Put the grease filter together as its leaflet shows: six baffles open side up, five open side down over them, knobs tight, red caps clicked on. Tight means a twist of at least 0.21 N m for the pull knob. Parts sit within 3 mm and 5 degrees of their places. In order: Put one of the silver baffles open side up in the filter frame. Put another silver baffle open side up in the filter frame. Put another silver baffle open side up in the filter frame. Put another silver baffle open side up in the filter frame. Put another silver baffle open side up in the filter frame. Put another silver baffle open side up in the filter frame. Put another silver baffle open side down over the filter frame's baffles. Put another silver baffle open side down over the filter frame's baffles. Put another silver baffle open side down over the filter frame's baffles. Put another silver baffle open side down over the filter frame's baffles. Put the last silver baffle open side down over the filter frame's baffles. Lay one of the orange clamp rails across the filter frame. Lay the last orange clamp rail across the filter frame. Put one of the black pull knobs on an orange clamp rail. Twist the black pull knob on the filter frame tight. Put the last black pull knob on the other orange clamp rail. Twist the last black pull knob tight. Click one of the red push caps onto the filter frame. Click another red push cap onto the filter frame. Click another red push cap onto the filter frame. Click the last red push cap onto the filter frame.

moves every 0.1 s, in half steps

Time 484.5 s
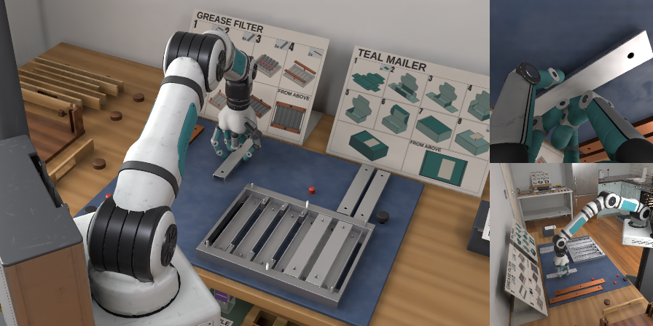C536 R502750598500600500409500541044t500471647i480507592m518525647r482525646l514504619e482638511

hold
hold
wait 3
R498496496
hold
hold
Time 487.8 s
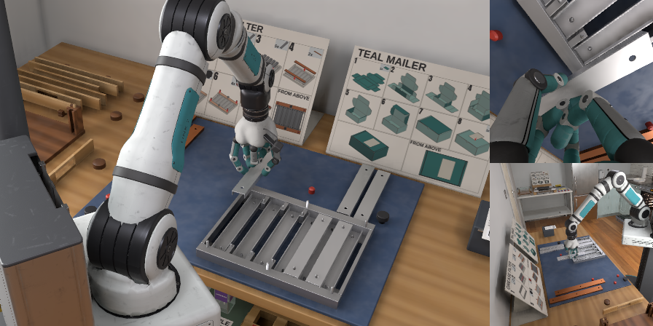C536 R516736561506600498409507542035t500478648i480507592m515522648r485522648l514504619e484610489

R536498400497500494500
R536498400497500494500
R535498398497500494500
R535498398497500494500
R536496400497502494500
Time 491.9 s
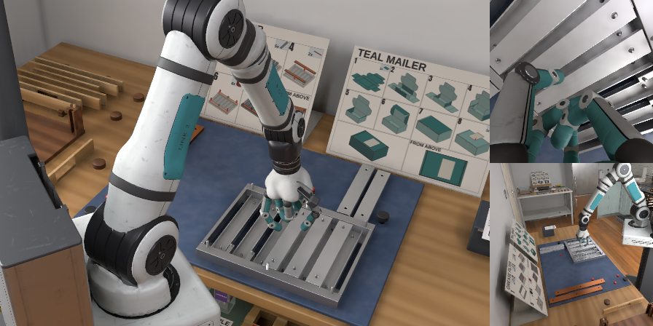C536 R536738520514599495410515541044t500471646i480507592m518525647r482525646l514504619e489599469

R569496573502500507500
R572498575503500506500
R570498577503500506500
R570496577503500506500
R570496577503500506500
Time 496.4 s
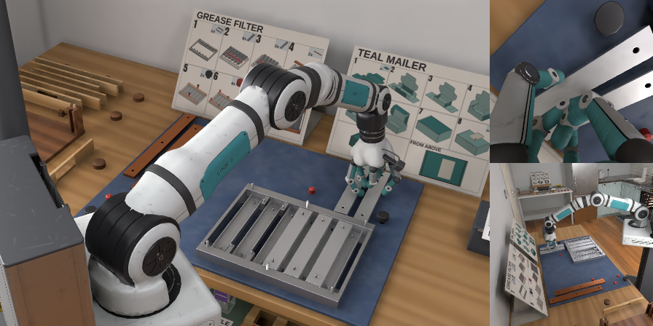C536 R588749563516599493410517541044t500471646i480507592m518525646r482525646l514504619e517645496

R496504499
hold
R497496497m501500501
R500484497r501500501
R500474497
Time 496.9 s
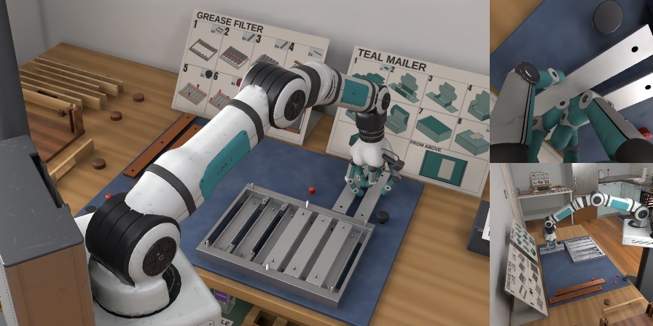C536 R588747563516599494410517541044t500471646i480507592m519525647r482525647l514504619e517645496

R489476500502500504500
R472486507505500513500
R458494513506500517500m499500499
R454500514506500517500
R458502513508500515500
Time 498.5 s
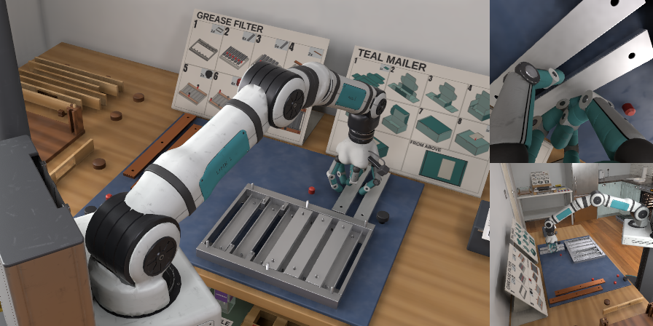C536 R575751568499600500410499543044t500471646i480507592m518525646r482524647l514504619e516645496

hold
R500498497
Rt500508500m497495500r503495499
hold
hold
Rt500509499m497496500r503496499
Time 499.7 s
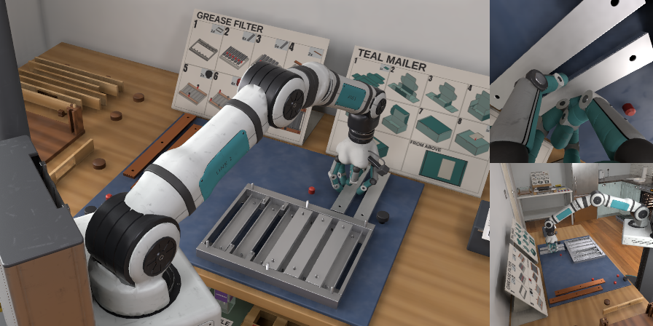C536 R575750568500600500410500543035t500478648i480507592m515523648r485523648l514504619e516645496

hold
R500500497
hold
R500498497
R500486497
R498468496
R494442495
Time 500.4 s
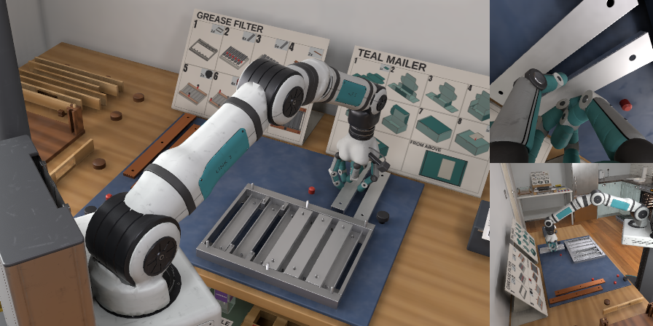C536 R575745568500600500410499543035t500477648i480507592m515522648r485522648l514504619e515641495

R488426489
R464440469500500497500
R440464447497500494500
R423484433496500493500
R417492428496498493500
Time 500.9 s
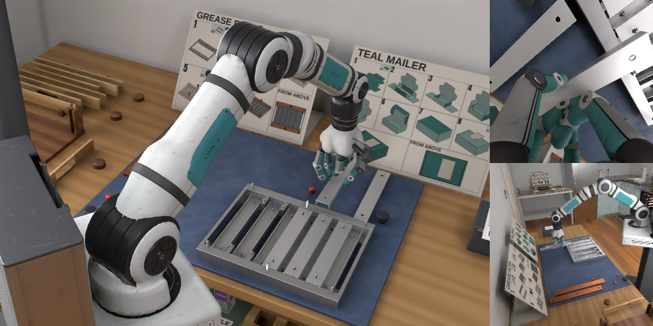C536 R562736556504600499410504543035t500477648i480507592m515522648r485522648l514504619e507623489

R413498426497498494500
R411498425497500494500
R413498424496500496500
R414498425496500496500
R414498425496500493500
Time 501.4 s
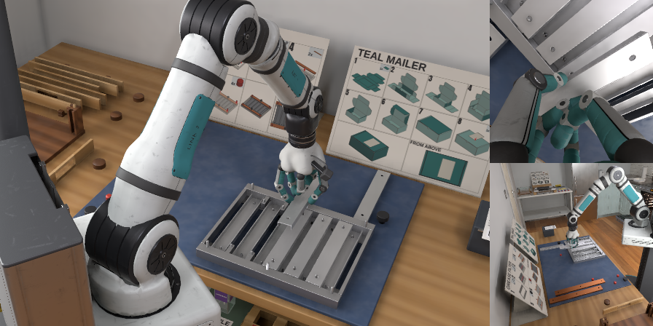C536 R539736537510599496410510542035t500477648i480507592m515522648r485522648l514504619e494605478

R413498426496498493500
R421502432497498494500
R433508440497500494500
R453520459497500497500
R474530478
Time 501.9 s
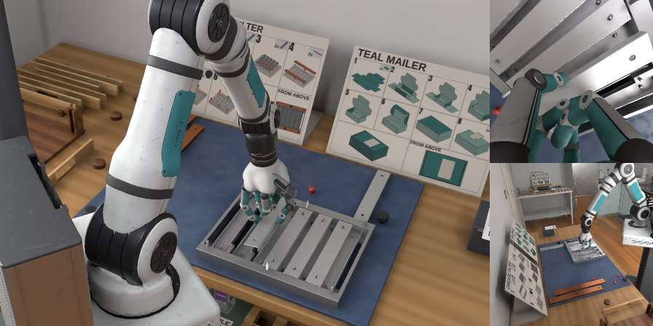C536 R522739523515599494410516541035t500477648i480507592m515522648r485522648l514504619e483597470

R490524490
R497510494
hold
hold
R500506497
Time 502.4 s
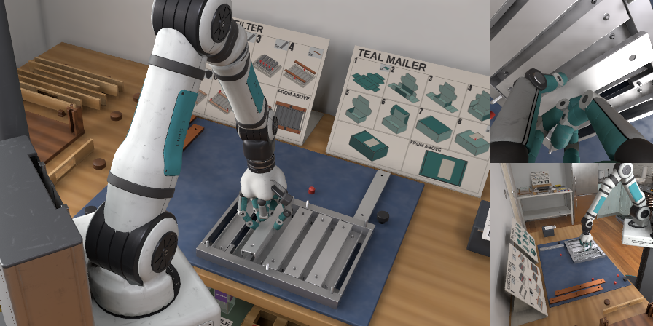C536 R521742522514599493410516541035t500477648i480507592m515522648r485522648l514504619e484598472

R500516497
R500522497
R500518500
R499510499
hold
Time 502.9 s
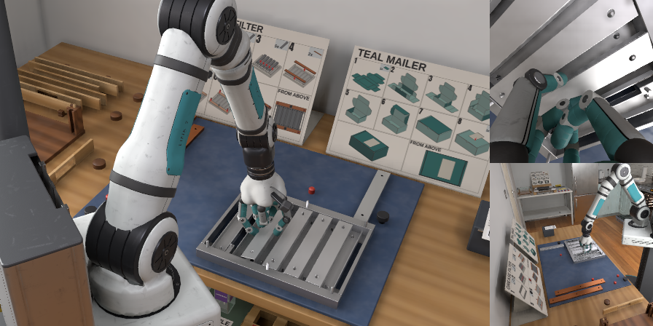C536 R521747522514599493410516541035t500477648i480507592m515522648r485522648l514504619e486601475

hold
R500498497
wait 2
Rt500492498m502503500r498503500
Rm503505500r497505500
Rt500492498m504506500r496506500
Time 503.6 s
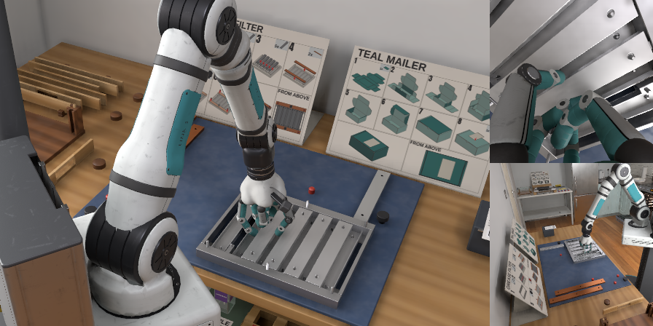C536 R521747522514599493410516541043t500471647i480507592m516525648r483524648l514504619e486601475

Rt500490500
Rt500497500m501500499r500500499
Rt500501501m499498499r501498499
Rt500506501m499497499
Rt500509501
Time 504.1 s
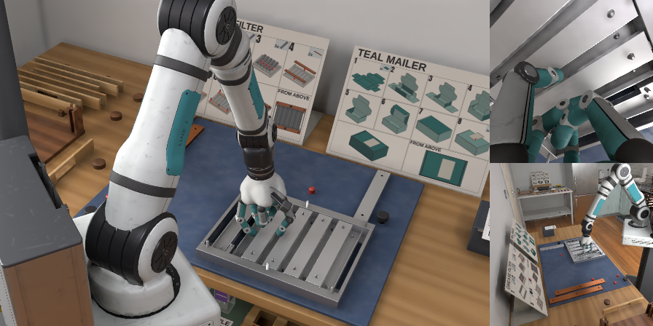C536 R521747522514599493410516541045t500471647i480507592m518525647r482525647l514504619e486601475

Rt500505500
Rt500499500
hold
hold
R500486497
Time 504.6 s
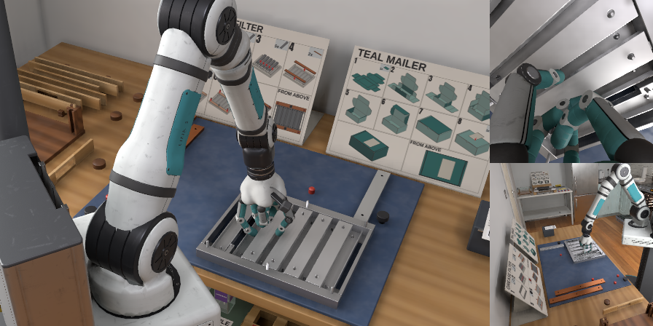C536 R521747522514599493410516541044t500472647i480507592m518525647r482525647l514504619e486601475

R501472499
R511460505
R527456515500500503500r500500499
R558470532502500504500
R585488547503500506500
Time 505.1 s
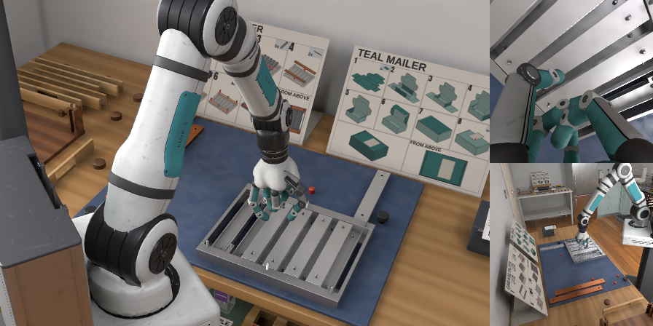C536 R530738527512599494410514541044t500472647i480507592m518525647r482525647l514504619e486599472

R599498555503500506500
R601498556503500506500
R598496556503500506500
R598496556504500504500
R598498556504500504500
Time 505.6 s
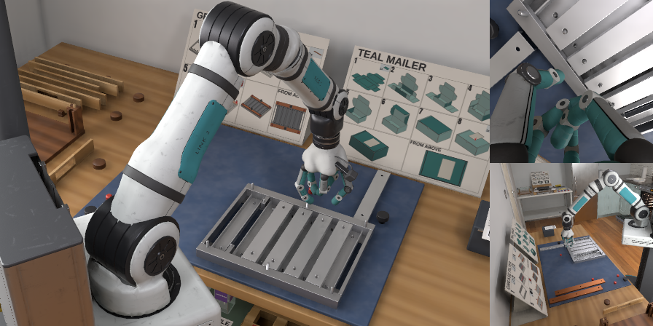C536 R557738543506600496409507541044t500472647i480507592m518525647r482525646l514504619e501611481

R599498555504500504500
R599498555504500504500
R598498556504500504500
R592504551506500505500
R579512544504500504500
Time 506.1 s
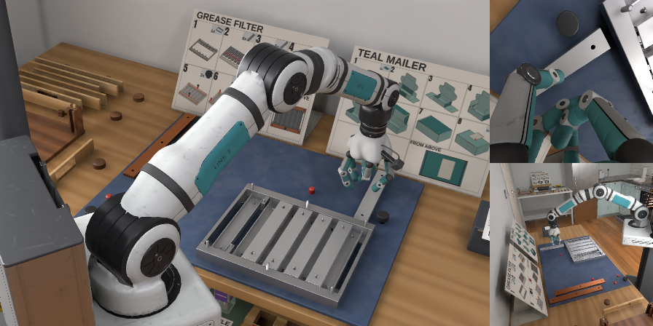C536 R582739558500600499409501541044t500472647i480507592m518525647r482525646l514504619e516632489

R553526528
R525534515
R507522504
hold
R498498496
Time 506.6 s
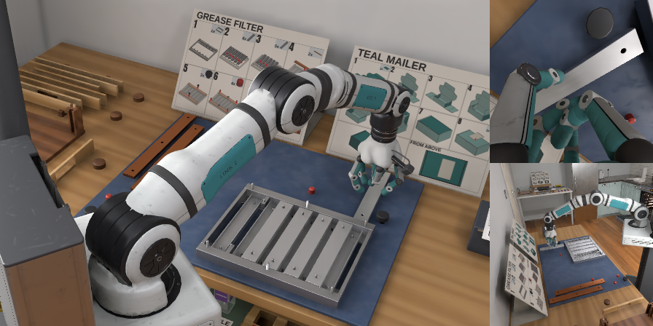C536 R587745561501600500409501541044t500472647i480507592m517525647r482525646l514504619e521645492

hold
R500500497501500501500
R499510499
R498522496
R498528496
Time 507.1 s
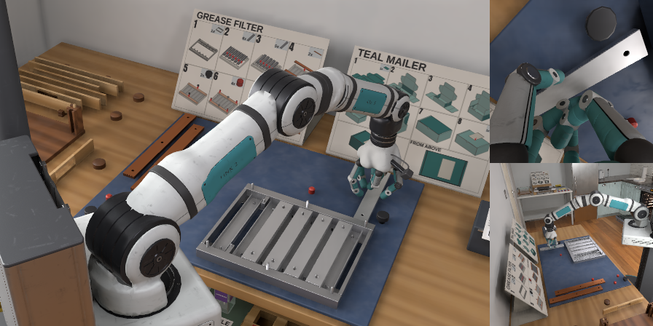C536 R587748561500600500409500541044t500472647i480507592m517525647r482525646l514504619e521646492

R500524497
R499512499
hold
Rm501500499
R500498497
Rt500508499m497495499r503495500
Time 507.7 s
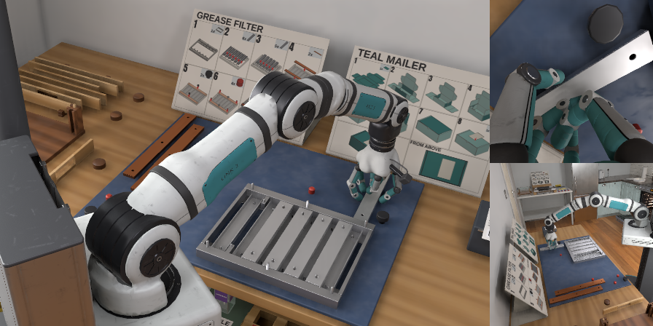C536 R587751561500600500409500541044t500472647i480507592m518524646r482525646l514504619e522648493

Rm496496500
hold
Rt500508499m496495500r503495500
Rt500512497m497494499r504493499
Rt500515495m497493499
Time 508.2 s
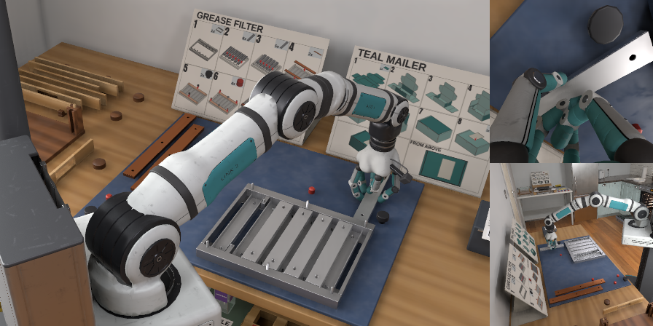C536 R587751561500600500409500541036t500477649i480507592m515523648r484523648l514504619e522648493

Rt500518492m496490497r505490496
Rt500519490m496488496r505488495
Rt500518490m497487495
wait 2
R497486497
R497468497
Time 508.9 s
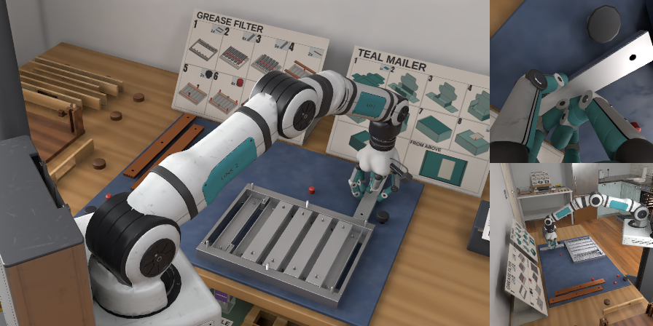C536 R587749561500600500409500541035t500478648i480507592m515523648r485523648l514504619e522647493

R496440496
R487424491
R458438480499500499500
R428466468497500497500
R408484461497500494500
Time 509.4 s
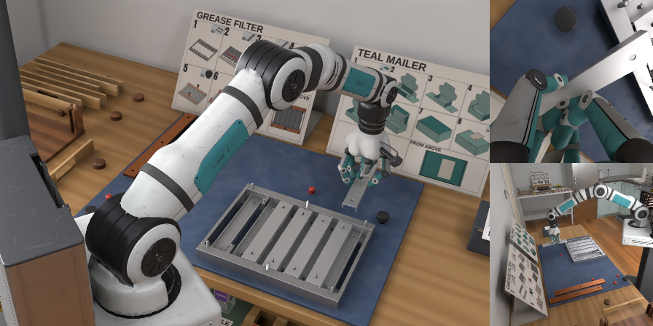C536 R576736556502600499409502541035t500478648i480507592m515523648r485523648l514504619e515631489

R401492454497502494500
R395498451498502496500
R395498451497500494500
R394498453497500494500
R394498453497500494500
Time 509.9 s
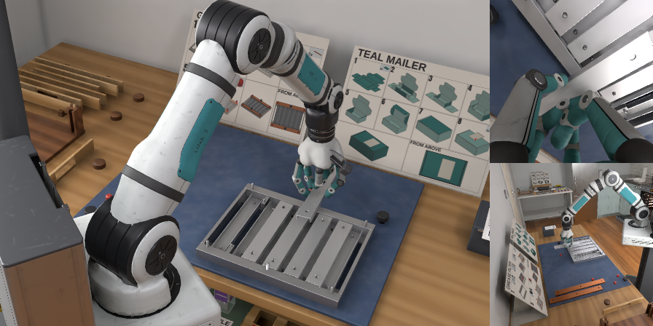C536 R549736544508600498410508542035t500478648i480507592m515523648r485523648l514504619e499611482

R394498453496500496500
R394498453497500497500
R395498451498500496500
R395498451497500494500
R404502456496502496500
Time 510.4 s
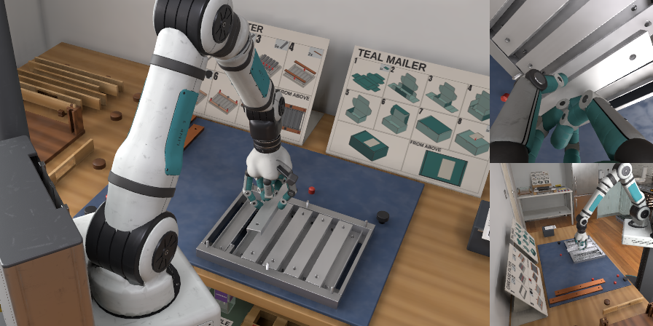C536 R521736532513599495410514542035t500479648i480507592m516523648r485523648l514504619e484599474

R415508462497502497500
R441520472499500499500
R468530484
R487526493
hold
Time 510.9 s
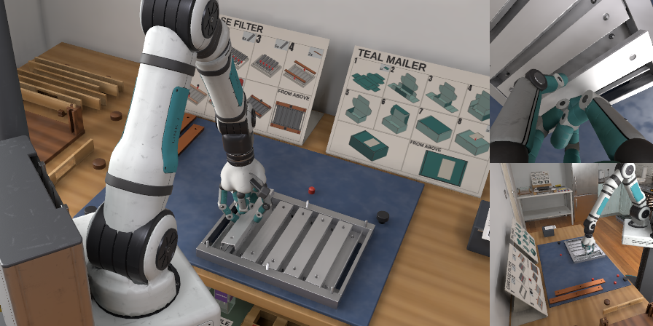C536 R510742527514599494411516542035t500479648i480507592m516523648r485523648l514504619e479598474

hold
R500498497
hold
hold
R500506497500502500500
R501516496
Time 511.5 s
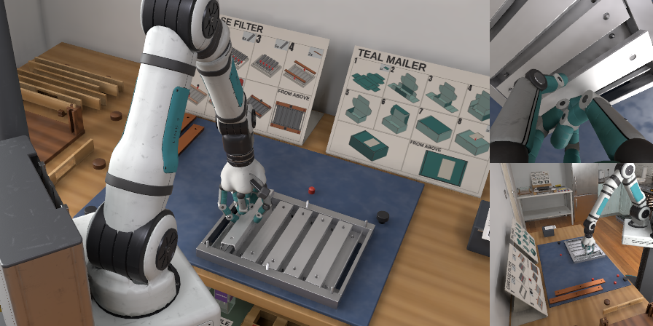C536 R510743527514599494411515543035t500479648i480507592m516523648r485523648l514504619e479599475

R500522497499502499500
R500520497
R499512499
hold
hold
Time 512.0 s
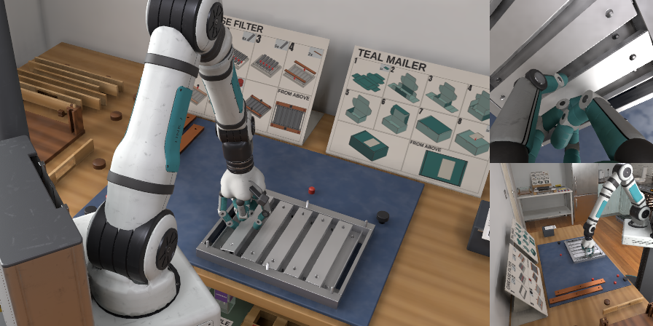C536 R510747527515599493411516543035t500479648i480507592m516523648r485523648l514504619e481601478

hold
Rt500492498m500499500r500499500
R500498497m500499500r500499500
Rt500492498m499500500r500501500
Rt500490500m499500500
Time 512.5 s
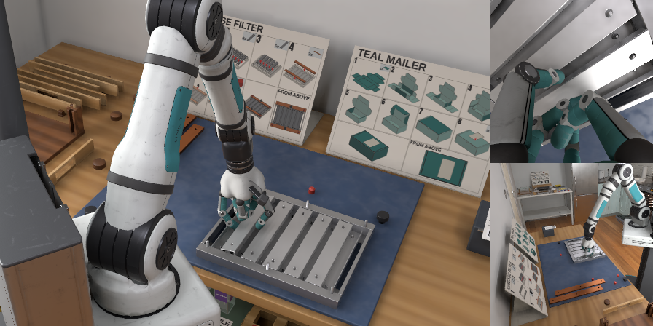C536 R510747527515599493411516543041t500470646i480507592m516523649r485524649l514504619e481601478

Rt500495501r501500499
Rt500498502m500499499r501498499
Rt500500503m500498498
Rt500501504m500497498r500498500
Rt500501503m500496498r500497500
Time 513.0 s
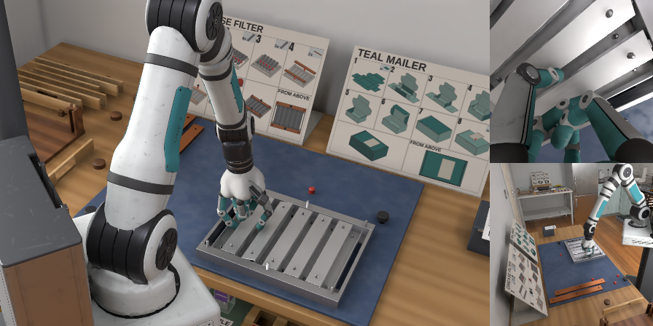C536 R510747527515599493411516543041t500470649i480507592m515523648r485524648l514504619e480601478

Rm500496499
Rt500500499m500495500r500496500
Rt500497497m500495501
Rt500491498m499494501
hold
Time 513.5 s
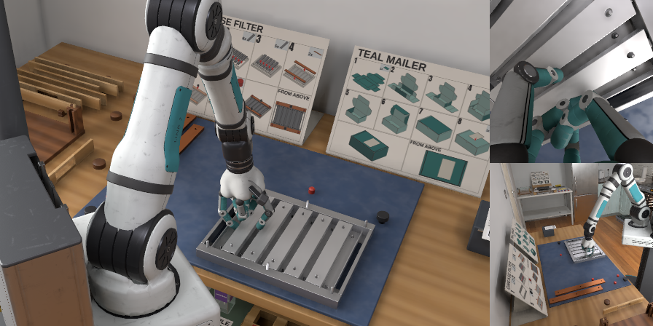C536 R510747527515599493411516543041t500468646i480507592m515522650r485523649l514504619e480601478

hold
Rt500503501m501504499r500501499
Rt500511500m502505499r500502498
Rt500511500m502506499r499504498
R500496497t500512499m502503499r499502499
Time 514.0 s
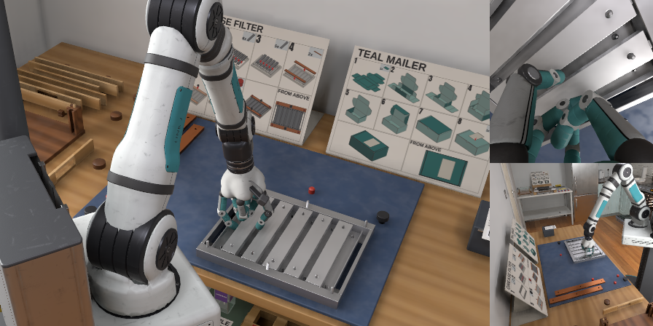C536 R510747527515599493411516543042t500473647i480507592m517526649r485525647l514504619e481601478

R500478497t500503500m500499499r499500500
R499458499t500497500m499497499r500498500
R497448497t500494500m500498499r499498500
R498454496r499499500
R500472497m501500499r498500499
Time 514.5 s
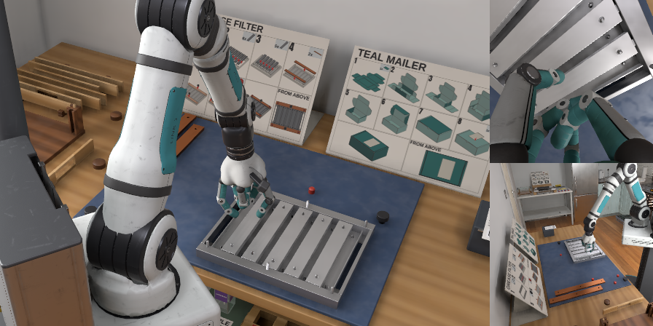C536 R510737527515599493411516543042t500472647i480507592m517524647r484524647l514504619e478597471

hold
hold
hold
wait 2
Rt500497501i502499506m502503501r498503501l498499503
Rt500482504i522492540m511514504r490514504l471491525
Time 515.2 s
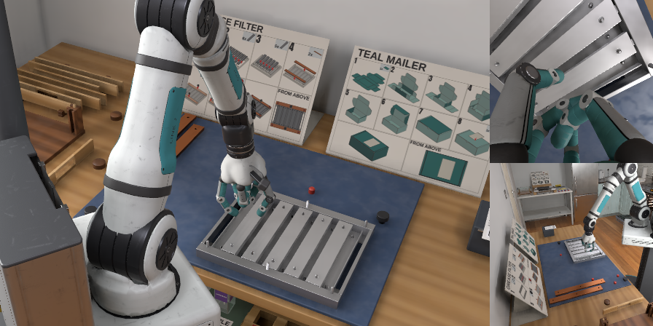C536 R510737527515599493411516543046t500470648i481507594m518526647r482526647l512504622e478596471

Rt500461505i577474561m523531505r480527505l421474533
Rt500449501i620460538m528537501r470540501l390465512
Rt500457495i615462502m526535495r476533497l401468488
Rt500475494m516523494r482524494
Rt500489496i528491483
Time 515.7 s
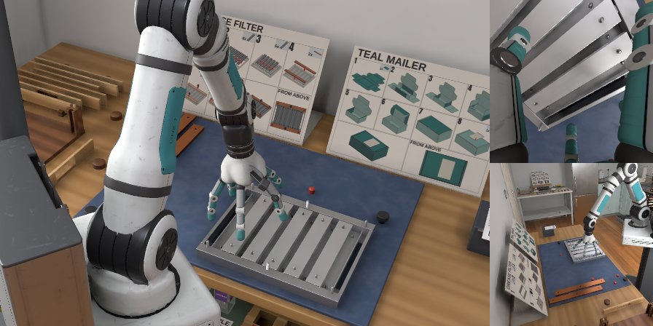C536 R510737527515599493411516543157t500412647i607465635m551570648r450569648l395466635e478596471

Ri510497492r496506498l488496491
Ri504499496l495498496
Rl497499497
Ri503499497m501500500
Rt500504501m498497501r502497501
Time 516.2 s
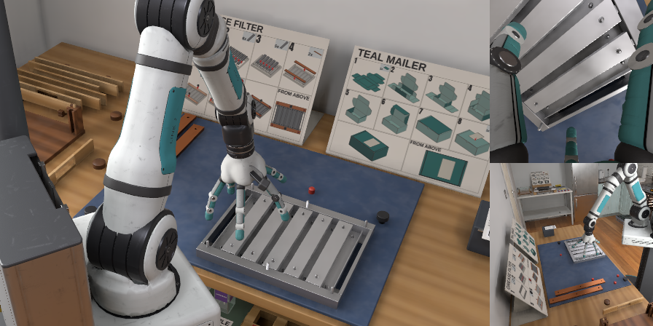C536 R510737527515599493411516543158t500410646i610464632m553573647r447573647l388463629e478596471

Rt500522506m492488504r508489504
Rt500522506r508489504
Rt500522505m492488504r508488504
Rt500523503m492488503r509488503
Rt500521501m491488502r509488502
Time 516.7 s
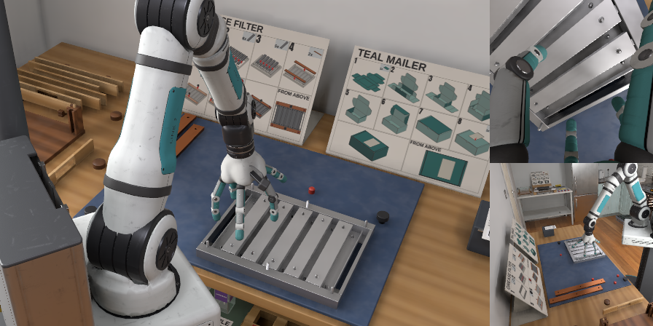C536 R510737527515599493411516543116t500442654i612464630m542557652r459557652l388463629e478596471

Rt500517500m491488502r509488502
Rt500511499m491488501r509488501
Rt500508498m491488500r509488500
Rt500508497m491488499r509488499
Rt500508497m493490499r507490499
